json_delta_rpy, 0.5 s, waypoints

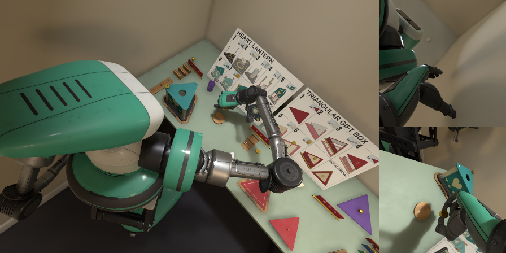R 410 -344 104, 27 -9 -96, -13 98 -13, 8, tips 18 30 107, 18 62 108, 7 44 64, -10 42 58, -22 41 52. L 222 304 240, 53 65 54, 3 62 -78, 96, tips 15 12 123, 21 -106 124, 4 -106 125, -13 -107 122, -28 -104 102. Base. Camera -99 -195 945, 40 0 -92, 22 -97 10

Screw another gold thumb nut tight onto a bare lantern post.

{"right": {"position": {"x": 46.1, "y": 113.0, "z": 50.0}, "rotation": {"roll": 2.8, "pitch": 6.4, "yaw": 0.4}, "grip": 0.00, "thumb": {"thumb_x": -0.3, "thumb_y": 2.5, "thumb_z": -2.1}, "index": {"index_x": 0.8, "index_y": -5.1, "index_z": -2.1}, "middle": {"middle_x": 0.0, "middle_y": -0.1, "middle_z": 0.6}, "ring": {"ring_x": -0.2, "ring_y": -0.6, "ring_z": 0.5}, "little": {"little_x": 0.3, "little_y": 0.0, "little_z": -0.1}}, "left": {"position": {"x": 0.0, "y": -0.1, "z": 0.0}, "rotation": {"roll": -0.4, "pitch": 0.1, "yaw": -0.3}, "thumb": {"thumb_x": 0.0, "thumb_y": -0.1, "thumb_z": 0.0}}, "base": {"forward": 0.4, "left": 0.1, "turn_left": 0.0}}
